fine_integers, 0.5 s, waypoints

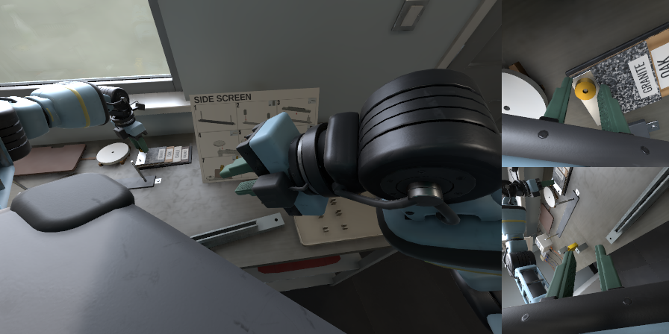R 313 138 328, -1 74 -67, 0 -67 -74, 26. L 445 681 48, 0 0 -100, -2 -100 0, 34. Base. Head 29 49. Camera 172 37 553, 58 31 -75, 48 -88 0
31278,13831,32756,-23025,-4,120,2612,44512,68063,4769,-31388,275,-57,3369,0,0,0,4976,8506

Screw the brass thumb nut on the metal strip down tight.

31283,13826,32761,-23024,-2,119,2612,44493,68066,4765,-31336,1921,-43,1313,-25,-4,-3,4972,8505
